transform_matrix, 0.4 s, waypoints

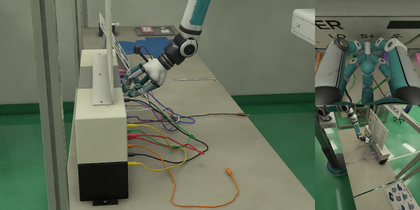R 638 -309 179, 76 1 -65, -52 -59 -62, 22, tips 0 -24 147, 23 -7 147, 4 10 145, 13 -17 93, -9 -1 144. Base. Camera 728 1259 716, -11 -93 -35, -99 12 0
matrix: 0.388 -0.522 0.759 0.638 -0.807 -0.590 0.007 -0.309 0.444 -0.616 -0.651 0.179; gripper: 0.022; thumb: 0.000 -0.024 0.147; index: 0.023 -0.007 0.147; middle: 0.004 0.010 0.145; ring: 0.013 -0.017 0.093; little: -0.009 -0.001 0.144
base: 0.000 0.000 0.000

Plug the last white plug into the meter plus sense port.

matrix: 0.386 -0.516 0.764 0.646 -0.806 -0.592 0.007 -0.310 0.449 -0.619 -0.645 0.180; gripper: 0.006; middle: -0.001 -0.001 0.139; ring: 0.013 -0.017 0.094; little: 0.003 0.002 0.137
